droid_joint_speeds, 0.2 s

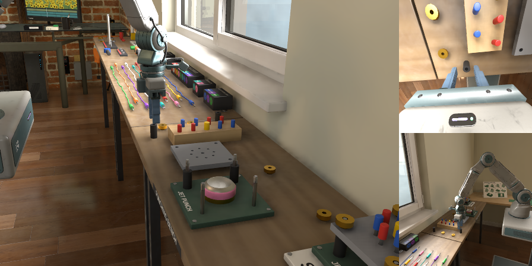R joints -18 42 10 110 -14 29 36, 494 206 63, 1 0 -100, 3 -100 0, 40. Torso joints 527. Base. Camera 327 -883 428, 25 90 -35, 96 -26 2

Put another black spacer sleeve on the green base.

[-0.02, 0.06, -0.03, 0.03, -0.02, -0.08, 0.01, 0.64, 0.000, 0.000, 0.000, 0.00]
